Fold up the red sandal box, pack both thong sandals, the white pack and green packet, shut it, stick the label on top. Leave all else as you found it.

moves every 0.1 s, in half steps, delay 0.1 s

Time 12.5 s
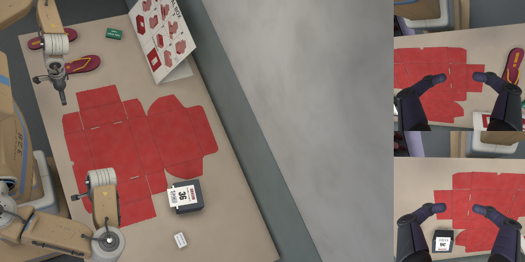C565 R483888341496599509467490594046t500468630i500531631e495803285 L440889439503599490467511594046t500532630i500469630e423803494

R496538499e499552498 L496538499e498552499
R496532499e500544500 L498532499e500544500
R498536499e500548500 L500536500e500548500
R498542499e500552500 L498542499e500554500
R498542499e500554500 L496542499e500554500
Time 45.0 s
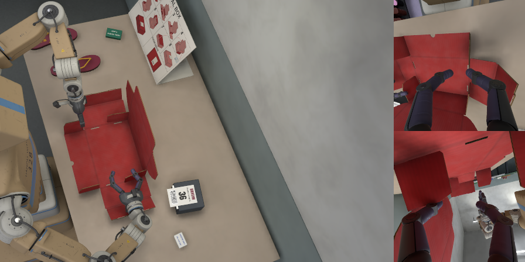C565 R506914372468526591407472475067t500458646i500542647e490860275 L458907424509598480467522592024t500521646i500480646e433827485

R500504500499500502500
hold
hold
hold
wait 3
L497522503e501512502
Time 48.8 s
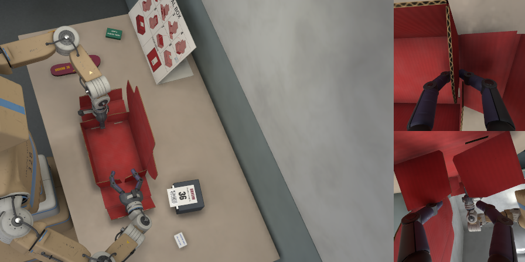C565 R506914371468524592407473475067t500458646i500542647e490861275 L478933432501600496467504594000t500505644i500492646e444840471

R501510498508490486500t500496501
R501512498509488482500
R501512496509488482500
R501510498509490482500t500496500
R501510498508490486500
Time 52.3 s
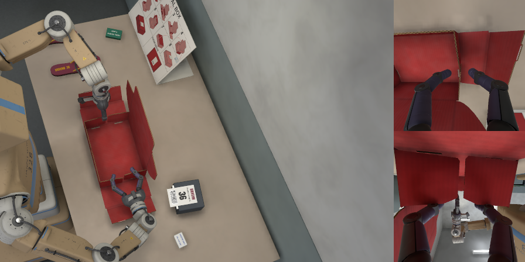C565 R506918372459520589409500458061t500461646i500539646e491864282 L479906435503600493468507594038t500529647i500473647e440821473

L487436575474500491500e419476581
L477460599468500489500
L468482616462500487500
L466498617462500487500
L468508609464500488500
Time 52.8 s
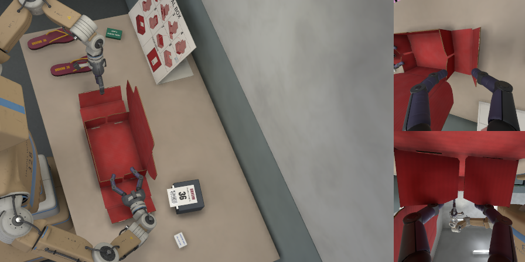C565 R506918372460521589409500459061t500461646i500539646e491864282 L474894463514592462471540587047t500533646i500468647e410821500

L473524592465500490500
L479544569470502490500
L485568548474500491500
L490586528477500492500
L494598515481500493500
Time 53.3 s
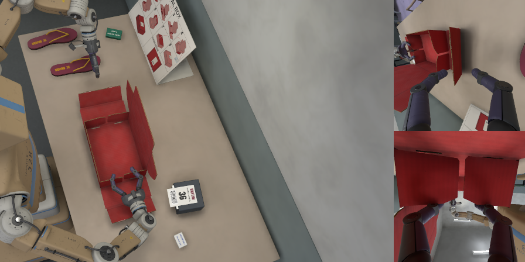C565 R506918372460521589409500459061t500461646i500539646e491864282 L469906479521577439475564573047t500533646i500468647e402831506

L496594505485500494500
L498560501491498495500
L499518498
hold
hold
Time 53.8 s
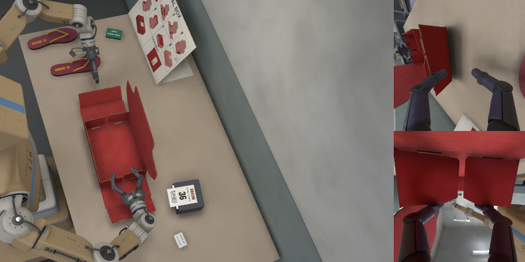C565 R506918372460521589409501459061t500461646i500539646e491864282 L468922481524569432478572566047t500533646i500468647e404844505

L501496498500500500500
hold
L504506485490500497500
L511518460475500491500
L516522442470500490500
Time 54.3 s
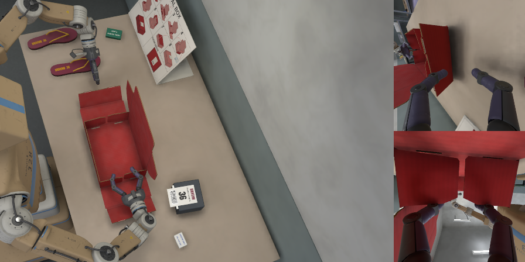C565 R506918372460521589409501459061t500461646i500539646e491864282 L469923478525565428479576562047t500533646i500468647e405845505

L518514436477500492500
L518502434489498495500
L520488435
L519478439
L519474439500500500500
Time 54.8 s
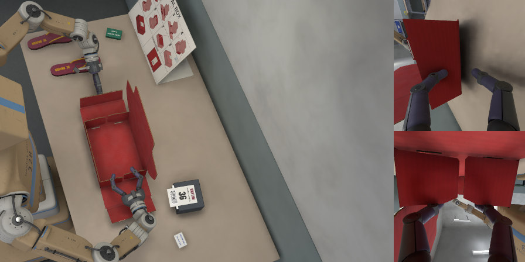C565 R506918372460521589409500459061t500461646i500539646e491864282 L475925461528553420483585550047t500533646i500469647e405854503

L518472441i500499500
L517470445502500501500e511488497
L514468448i500498500
L514468450500500500500
L516472450500500500500
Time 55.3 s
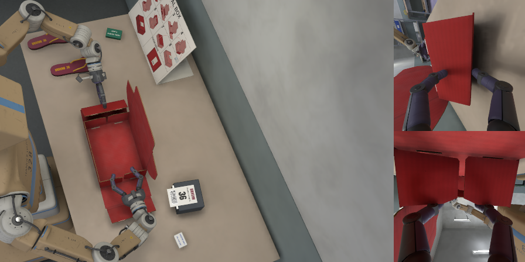C565 R506918372460521589409500459062t500460646i500539646e491864282 L480917447528554421482584551048t500533646i500468646e407853503

L517476447506500502500
L517482447515500504500i500501500
L516490450526500509500t500496499i500507499
L512500458536500512500t500494499i500509499
L509508469544500514500i500508499
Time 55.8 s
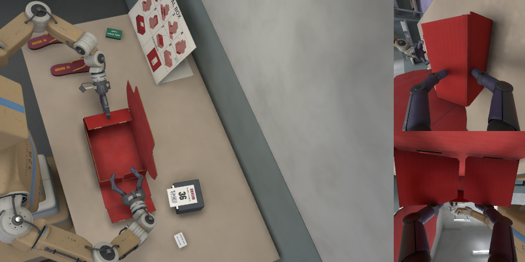C565 R506918372460521589409501459062t500460646i500539646e491864282 L484914434525567430478575563045t500532645i500470646e414849500

L505514481545500517500t500495500i500506499
L504518485545500517500i500503500
L502520486546500515500t500496500i500505499e576458436
L501520488543500510500
L501520490538498504500i500502500
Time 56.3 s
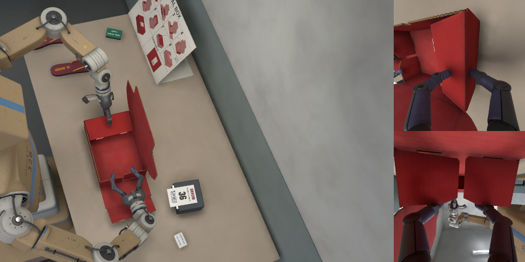C565 R506918372460521589409501458062t500460646i500539646e491864282 L485919431514592464470539587034t500528645i500477645e432839488

L497518495532498498500t500496499
L494516498527498491500
L491516502527498487500t500494499i500503500
L493512502520498489500i500504500
Li500505500
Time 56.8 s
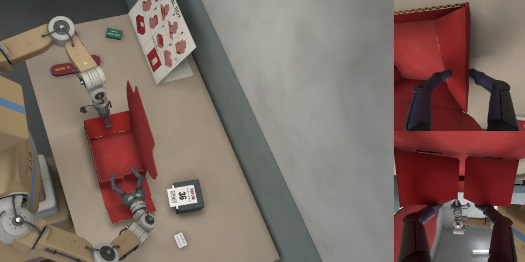C565 R506918372459521589409501458062t500460646i500539646e491864282 L485923431520597490470515594030t500525645i500478645e440835477

L496502501502500499500t500496500i500506499
Lt500494499i500507498
Lt500493499i500508498
L498502501499500502500t500492498i500510497
L498502499500500500500t500492498i500511497
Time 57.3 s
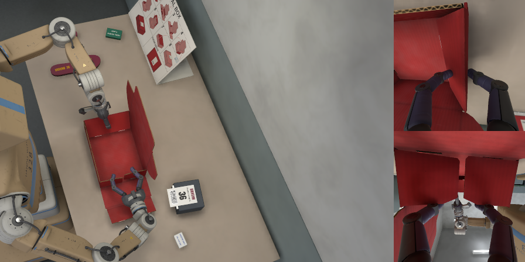C565 R506918372460521589409501459062t500460646i500539646e491864282 L485923431522597493470513594025t500522645i500481645e441835476

L494506498506498493500t500491498i500512497
L492510500510498486500t500490497
L492512500513498485500t500489497i500511496
L490514499515496483500
L490518499515496483500i500510497
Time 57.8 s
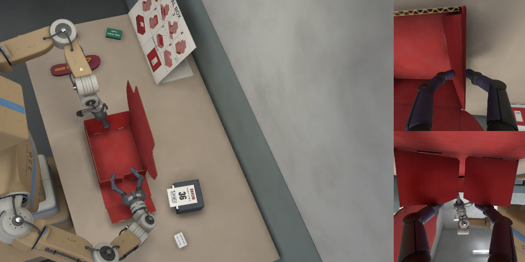C565 R506918372459521589409501458062t500460646i500539646e491864282 L484925432531595502469508595016t500518644i500485644e442836475

L489520501514496485500
L487522503514496485500i500509498
L487522503514498485500
L486522505514498485500t500493498e519506453
L488522505514496485500e524500444
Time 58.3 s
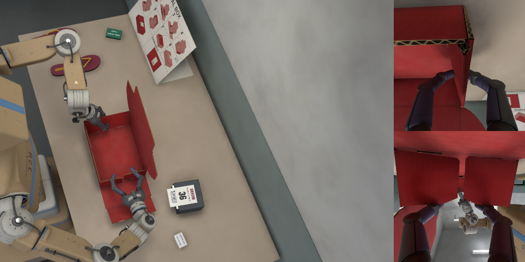C565 R506918372459520589409501459062t500460646i500539646e491864282 L483928432546588515467501595015t500517644i500485644e446838467

L490520506512496487500e519504447
L492520506509496490500e516508459
L494520507e507510475
L496520507e503510490
L498516508t500496499i500511496e499506496
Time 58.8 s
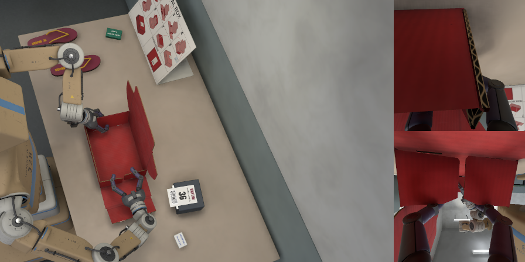C565 R506918372460521589409501459062t500460646i500539646e491864282 L483931432554581522465497594014t500515644i500484645e450838456

hold
hold
hold
Lt500491496i500518493
Lt500486494i500524489
hold
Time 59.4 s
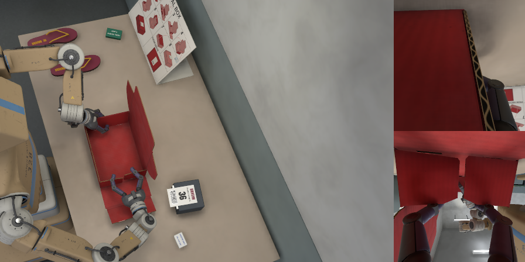C565 R506918372460521589409501459062t500460646i500539646e491864282 L483933432554581522465497594011t500514643i500486644e451838455

Lt500485494i500524489
Lt500485494
hold
Li500523489
hold
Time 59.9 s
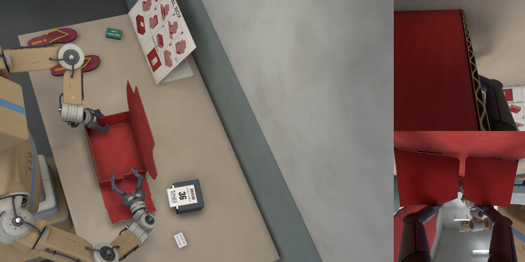C565 R506918372459521589409501459062t500460646i500539646e491864282 L483933433553581523465497594007t500512643i500489644e451839455

L497504503t500488495i500521491
L497508503t500490496i500517493
L499514504t500492497i500515494
L499518504t500493497i500513495
L499518504t500495498i500508497
L499516504t500498499i500502500
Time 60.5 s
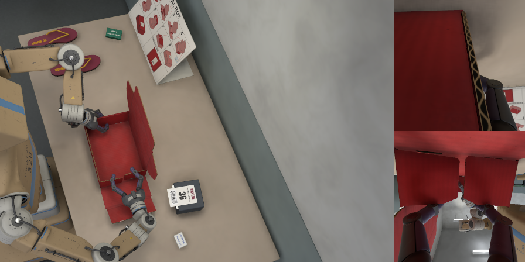C565 R506918372459521589409501458062t500460646i500539646e491864282 L483934433553581523465497594005t500513643i500491643e450840455

L499514504500500500500t500501500i500497501
hold
hold
hold
hold
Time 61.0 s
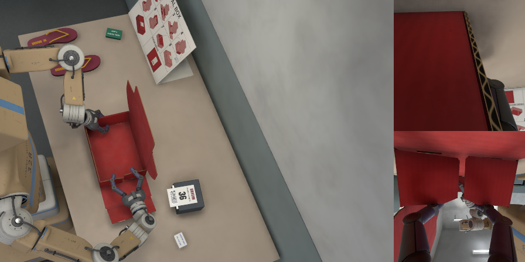C565 R506918372460521589409501459062t500460646i500539646e491864282 L483935433552582523465496594011t500515644i500487644e451840455

L498514506
L498516506t500498499
L498518508
L500522508
Lt500497499
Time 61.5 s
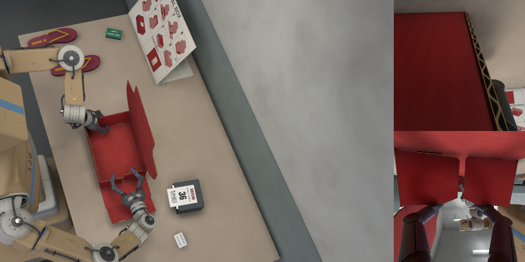C565 R506918372460520589409501459062t500460646i500539646e491864282 L483935432551583523464496593011t500516644i500487644e451840455

Li500501499
Lt500496499
hold
Lt500496499i500502500
Lt500496499
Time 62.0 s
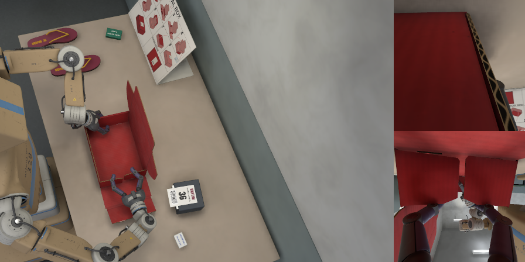C565 R506918372460521589409501459062t500460646i500539646e491864282 L483936432550583524464495593011t500515644i500487644e451841455

R498504499496502501500 Lt500499501i500501501
R499486496483508495500t500497500i500503500 L497512510t500490497i500515494
R501464488467514491500t500505500i500495500 L497506510498504493500t500480490i500528484
R506446472460516493500t500505500i500495500 L498504508t500477487i500531481
R509440453460518501500t500505500 Lt500475487i500528483
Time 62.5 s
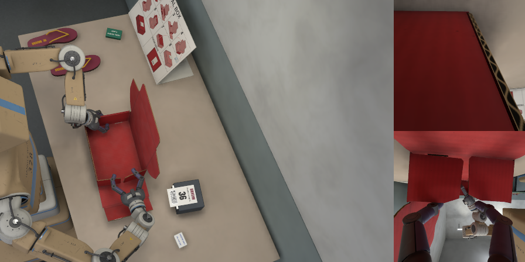C565 R507914370467536587406498466059t500462646i500538646e492855277 L484936433551583524464495593003t500513644i500493642e450841455

R516448436464522517500t500505500i500495500 Lt500476488i500527484
R521460425465528530500t500506499i500492499
R523476423463538537500t500517496i500476494
R522490427464548542500t500505499i500494499
R524498430463552544500t500496501i500506502
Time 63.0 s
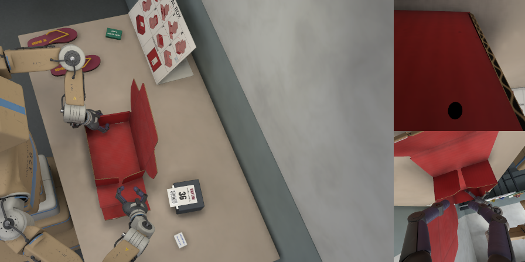C565 R513904351479559578405469498028t500476644i500521644e486837263 L484936433553582523465496594002t500512644i500493642e450841455

R524500430461554545500e489476487
R523500432461554545500e496470499
R524500430461554545500e503476505
R523500432463552544500e509488513
R522504434464552542500e515492521
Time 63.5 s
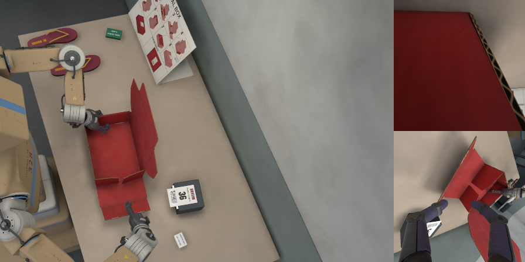C565 R519905331487577562438445556045t500469646i500531647e482831258 L484936433553582523465496594002t500512644i500493642e450841456

R519522445468544535500
R515544463476532527500
R506574479487518515500
R500588492494508507500
R498560499
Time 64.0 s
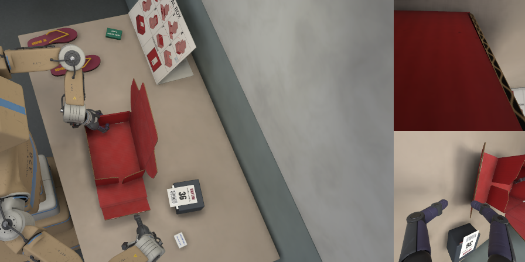C565 R523919319483585549473448581045t500469646i500531647e486833263 L484936433553582523465496594002t500512644i500493642e450841456

hold
hold
hold
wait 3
R497498503
hold
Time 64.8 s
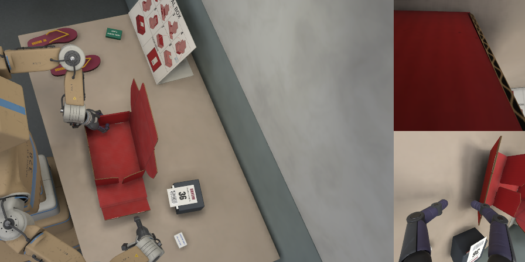C565 R524924319483586549473448581045t500469646i500531647e488837265 L484936433553582523465496594002t500512644i500493642e450841456

hold
Lt500476486i500527484
hold
L496502501500500500500
L496502501502498501500
L496502501504498501500
L496502501504498501500
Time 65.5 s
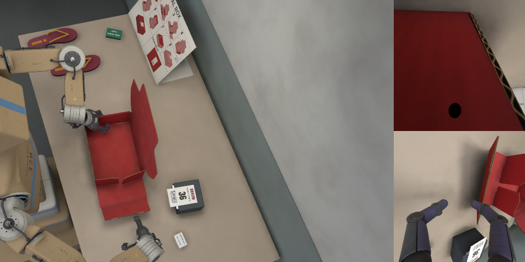C565 R524924319483586549473448581045t500469646i500531647e488837265 L484936433552582524464495593002t500512644i500493642e451841454

L496502501502498499500
hold
hold
R483512502500502500500 L495500503t500481490i500521489
R468528502500506500500 Lt500493497i500508497
